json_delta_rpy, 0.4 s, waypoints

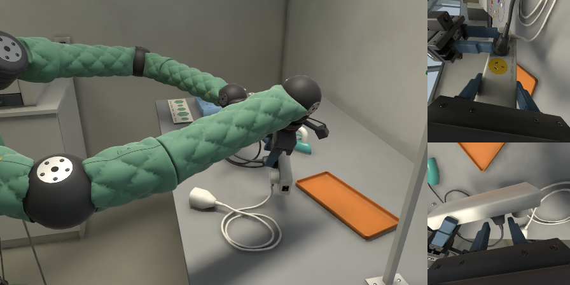R 822 366 149, -34 29 -90, 30 -87 -40, 39. L 823 462 149, 82 -49 -30, -11 37 -92, 68. Camera 1001 -460 610, -33 83 -46, 93 37 0

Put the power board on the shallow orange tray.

{"right": {"position": {"x": -59.9, "y": -25.0, "z": 20.0}, "rotation": {"roll": -9.1, "pitch": -1.0, "yaw": -7.6}}, "left": {"position": {"x": 0.5, "y": -0.2, "z": 0.7}, "rotation": {"roll": 0.0, "pitch": -0.1, "yaw": -0.2}, "grip": 0.52}}
